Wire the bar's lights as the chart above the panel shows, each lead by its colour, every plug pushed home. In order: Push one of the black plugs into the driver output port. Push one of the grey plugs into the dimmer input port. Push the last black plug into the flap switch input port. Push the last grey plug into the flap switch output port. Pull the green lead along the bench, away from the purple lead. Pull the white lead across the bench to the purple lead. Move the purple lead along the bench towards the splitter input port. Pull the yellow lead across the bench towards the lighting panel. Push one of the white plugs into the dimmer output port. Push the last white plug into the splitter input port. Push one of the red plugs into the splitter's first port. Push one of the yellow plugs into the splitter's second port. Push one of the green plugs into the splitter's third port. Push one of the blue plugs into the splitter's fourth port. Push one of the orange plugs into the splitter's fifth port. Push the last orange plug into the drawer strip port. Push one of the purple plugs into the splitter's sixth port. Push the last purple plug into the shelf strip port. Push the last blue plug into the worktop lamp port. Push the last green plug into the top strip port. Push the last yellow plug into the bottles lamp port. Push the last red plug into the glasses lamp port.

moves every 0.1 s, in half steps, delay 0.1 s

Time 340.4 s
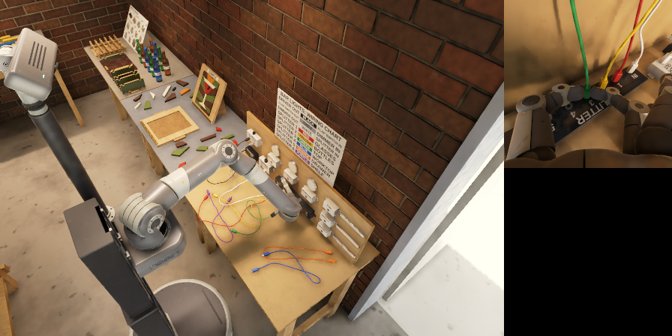C548 R553851500510572569452443567006t500483658i530619661m500513660r470620661e475735474

R499500498499500502500i500492506r500492506
R502498501496500507500i500492505m500475484r500492505
R507496504494502509500i500492505r500492505
R511498507i500492505r500492505
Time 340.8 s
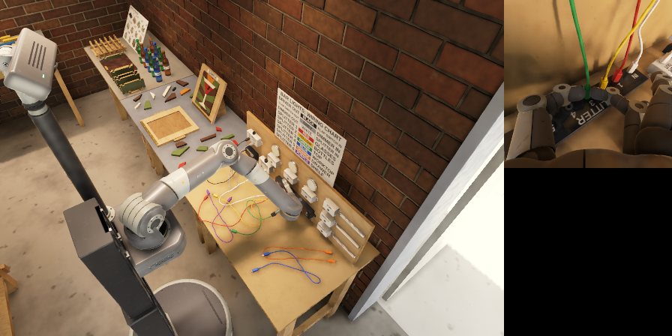C548 R553850500507574567455443568006t500484657i530609668m500513660r470610668e476735474

R514500510501500498500i500492505r500493504
R516500510503500497500i500492505r500493504
R515500512503500497500i500491504m500475484r500493504
R515500512503502497500
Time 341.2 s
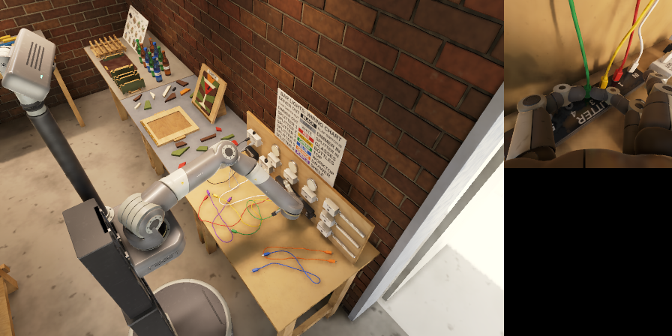C548 R553850500507574567453443568006t500484657i530599674m500513660r470601673e476735473

Ri500495502r500494503
R515500512
hold
hold
R515502512503500495500
